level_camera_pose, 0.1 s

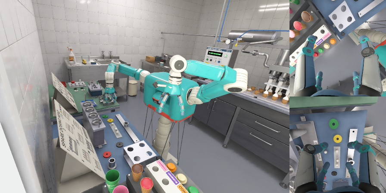R -256 539 1121, 0 100 -1, 96 0 -27, 67, tips 0 -40 123, 40 0 123, 0 40 123, -40 0 123. L 154 318 639, 0 100 0, -64 0 77, 126, tips 0 73 123, 73 0 123, 0 -73 123, -73 0 123. Base. Camera 736, 3 39 92, 100 -8 0
R436635530500600499596500473067t500500500i500500500m500500500r500500500 L539579410500600500436500577126t500500500i500500500m500500500r500500500 B500500500

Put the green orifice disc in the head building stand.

R433636532499600499589500454067 L538579410
